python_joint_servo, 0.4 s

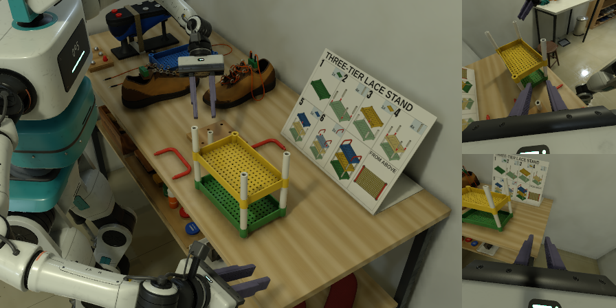R joints 53 73 -59 66 -40 55 -77, 587 -444 162, 61 60 -52, 70 -71 0, 30. L joints 91 64 -104 113 -55 38 -55, 436 99 167, 11 -77 -63, -99 -14 0, 38. Torso joints 357. Camera 577 -1042 979, -5 77 -64, 100 5 -1
right.servo_j([0.924, 1.275, -1.031, 1.158, -0.704, 0.956, -1.347])
right.gripper.move(0.030)
left.servo_j([1.582, 1.109, -1.819, 1.981, -0.954, 0.667, -0.957])
left.gripper.move(0.038)
torso.move(0.357)

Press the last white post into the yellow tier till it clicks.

right.servo_j([0.925, 1.275, -1.031, 1.158, -0.705, 0.956, -1.346])
left.servo_j([1.440, 1.139, -1.806, 1.794, -0.790, 0.779, -1.332])
